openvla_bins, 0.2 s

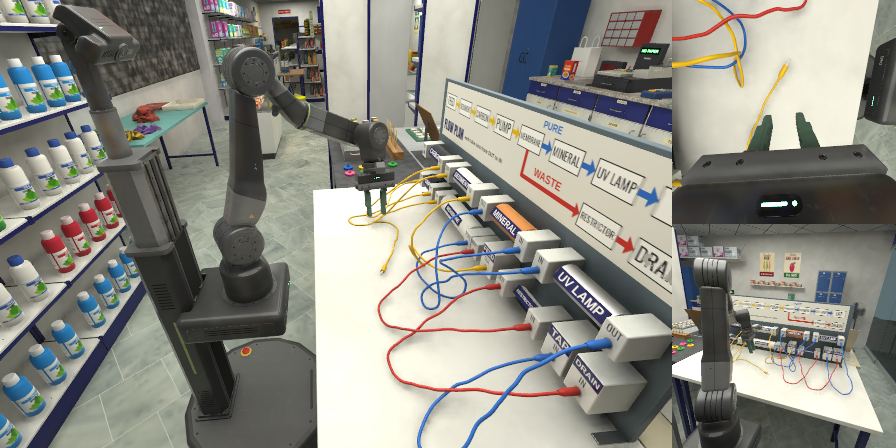R 123 -39 996, 9 95 30, -98 14 -15, 33. Base. Camera 635, -5 -86 -51

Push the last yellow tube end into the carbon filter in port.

130 145 121 132 169 152 77 128 128 128
